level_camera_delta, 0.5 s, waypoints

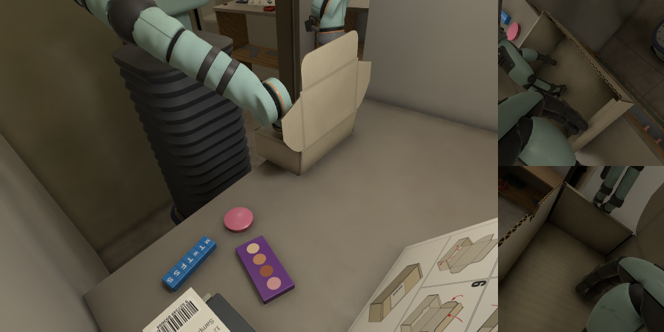R 75 431 577, -6 99 13, 89 -1 45, 51, tips 12 7 104, 18 71 105, 3 71 103. L 172 351 706, 38 89 24, 53 -42 73, 49, tips 13 -7 104, 17 -66 105, 4 -72 105. Base. Camera 1286, -8 63 77, 99 12 0

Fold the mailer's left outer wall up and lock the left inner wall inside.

R491511494501499502499t501501500i500500500m501500502 L494518495503500499528t500500500i505462491m500483500 B500511500
